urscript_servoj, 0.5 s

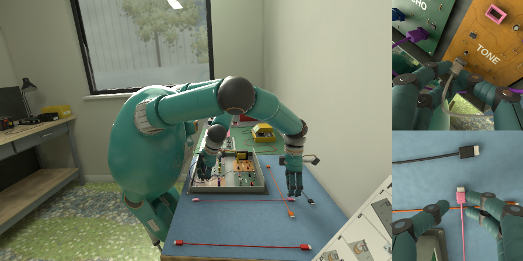R joints 116 59 -114 90 -71 59 -43, 539 -220 45, 0 1 -100, -1 -100 -1, 20, tips 0 -19 146, 12 18 147, -12 18 147. L joints 125 4 -100 95 -54 70 39, 200 -98 43, -33 28 -90, 40 -82 -41, 0, tips 0 8 143, 12 -14 147, -12 6 142. Torso joints 437. Base. Camera 305 -937 501, -13 95 -28, 99 11 -8
servoj([2.0322, 1.0359, -1.9972, 1.5759, -1.2410, 1.0223, -0.7592]) # right
rq_move(214) # right
set_thumb([0.000, -0.019, 0.146]) # right
set_index([0.012, 0.018, 0.147]) # right
set_middle([-0.012, 0.018, 0.147]) # right
servoj([2.1851, 0.0727, -1.7540, 1.6551, -0.9401, 1.2261, 0.6752]) # left
rq_move(255) # left
set_thumb([0.000, 0.008, 0.143]) # left
set_index([0.012, -0.014, 0.147]) # left
set_middle([-0.012, 0.006, 0.142]) # left
set_torso([0.437])
set_base([0.000, 0.000, 0.0000])

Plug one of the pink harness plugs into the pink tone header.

servoj([2.0326, 1.0354, -1.9959, 1.5721, -1.2397, 1.0242, -0.7621]) # right
set_thumb([0.000, -0.020, 0.146]) # right
servoj([2.1572, 0.0544, -1.7839, 1.6422, -0.9650, 1.2021, 0.6710]) # left
set_thumb([0.000, -0.020, 0.125]) # left
set_index([0.012, 0.015, 0.132]) # left
set_middle([-0.012, 0.021, 0.132]) # left
set_base([0.000, 0.000, 0.0002])
